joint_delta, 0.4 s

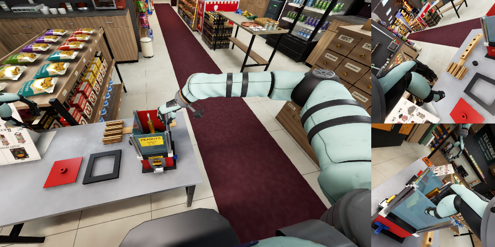R joints 83 52 -80 100 116 -43 -13, 473 -21 266, 4 12 -99, 17 98 13, 0, tips 13 32 105, 18 44 106, 4 46 105. L joints 77 100 -72 106 111 -57 30, 487 393 358, -1 0 -100, -97 23 1, 36, tips 13 -15 104, 18 -63 105, 3 -63 105. Torso joints 306. Base. Head -12 45. Camera 106 -16 672, 64 -15 -75, -21 -98 1

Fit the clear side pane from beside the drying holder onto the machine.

R509504505503509491507514t501492499i500512499m500509500 L391479456613196618746501t500501500i500500500m500500500 B500500500 E501500
